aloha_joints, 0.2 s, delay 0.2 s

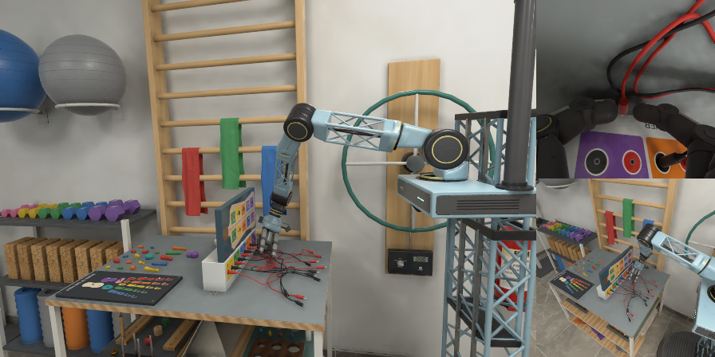R joints 9 74 -36 90 -84 -52 -26, 745 -332 816, 38 21 -90, -29 95 10, 15, tips 0 -20 158, 30 125 157, 0 18 160, -30 125 156. Torso joints 665. Camera 542 1211 1394, 10 -98 -15, -99 -10 -4
[0.154, 1.284, -0.628, 1.577, -1.474, -0.900, -0.459, 0.10, 0.000, -0.020, 0.158, 0.030, 0.125, 0.157, 0.000, 0.018, 0.160, -0.030, 0.125, 0.156, 0.665]

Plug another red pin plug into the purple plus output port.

[0.159, 1.300, -0.621, 1.564, -1.462, -0.893, -0.466, 0.10, 0.000, -0.020, 0.158, 0.030, 0.126, 0.156, 0.000, 0.018, 0.160, -0.030, 0.125, 0.157, 0.665]
